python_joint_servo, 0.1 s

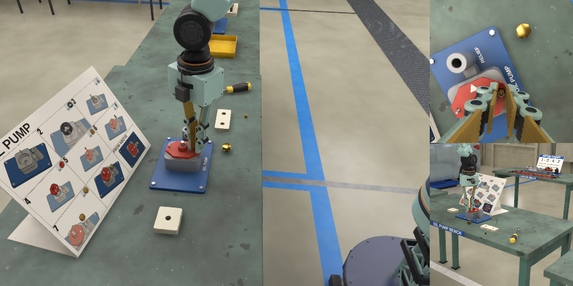R joints 1 47 100 0 33 -59, 833 -19 89, 0 0 -100, -84 54 0, 13. Torso joints 153. Camera 714 712 691, 7 -77 -63, -99 -10 2
arm.servo_j([0.025, 0.814, 1.741, 0.003, 0.582, -1.030])
arm.gripper.move(0.013)
torso.move(0.153)

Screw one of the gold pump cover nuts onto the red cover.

arm.servo_j([0.025, 0.814, 1.740, 0.005, 0.583, -1.319])
